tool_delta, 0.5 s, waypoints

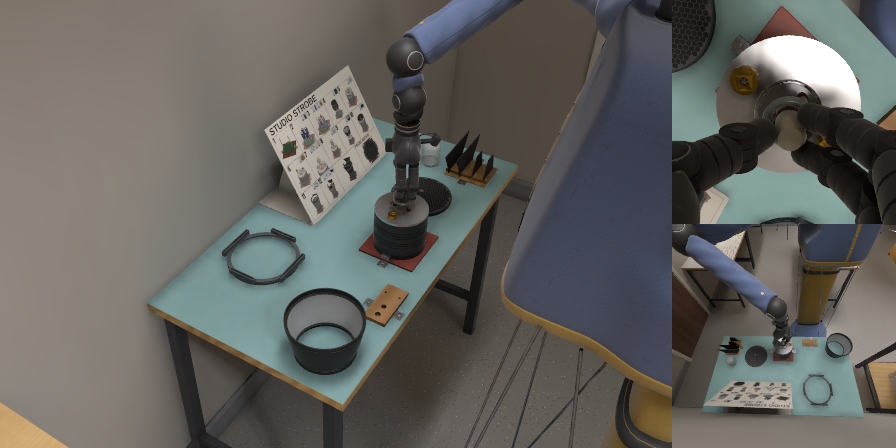R 170 1126 1461, 0 100 0, 10 0 -100, 12, tips 0 -17 176, 15 19 178, -15 17 178. Base. Camera 2070, 0 65 76, 100 0 0

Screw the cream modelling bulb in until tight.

R503501500500500594488t500509496i500492497m500492497 B500500500
